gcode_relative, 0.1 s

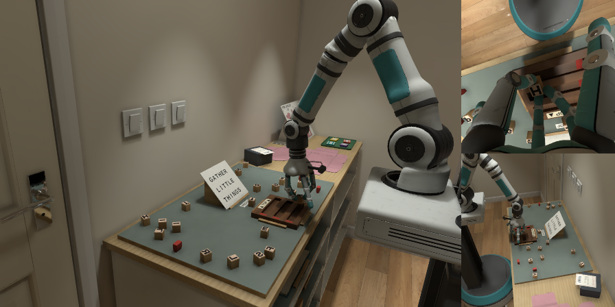R 390 -155 85, -14 0 -99, 94 31 -13, 22, tips 0 -19 148, 105 -35 135, 10 14 146, -12 18 148, -105 -34 135. Base. Camera 122 889 566, 45 -84 -30, -88 -48 3

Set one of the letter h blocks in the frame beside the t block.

G91 G1 X-0.9 Y-0.9 Z-4.4 A-0.2 B0.0 C0.0 S6.9
M100 (middle) -1.1 0.2 -0.5
